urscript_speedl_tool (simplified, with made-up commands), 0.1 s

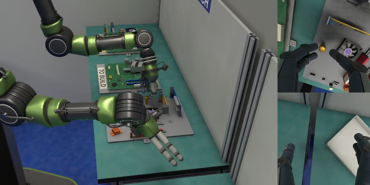R 104 753 763, 61 79 -4, 28 -26 -93, 126, tips 0 -75 146, 12 74 147, -12 74 147. L 59 855 1197, -4 100 8, 41 8 -91, 24, tips 0 21 145, 12 -20 146, -12 -21 147. Base. Camera 920, 1 58 81, 100 -2 0

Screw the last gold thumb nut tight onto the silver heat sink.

right: speedl(in_tool([0.000, 0.000, 0.000, 0.00, 0.00, 0.00]), a=5)
right: rq_move(0)
right: set_thumb([0.000, 0.000, 0.000])
right: set_index([0.000, 0.000, 0.000])
right: set_middle([0.000, 0.000, 0.000])
left: speedl(in_tool([-0.012, 0.000, 0.060, 0.04, 0.07, 0.00]), a=5)
left: rq_move(205)
left: set_thumb([0.000, 0.000, 0.000])
left: set_index([0.000, 0.000, 0.000])
left: set_middle([0.000, 0.000, 0.000])
set_base([0.000, 0.000, 0.00])
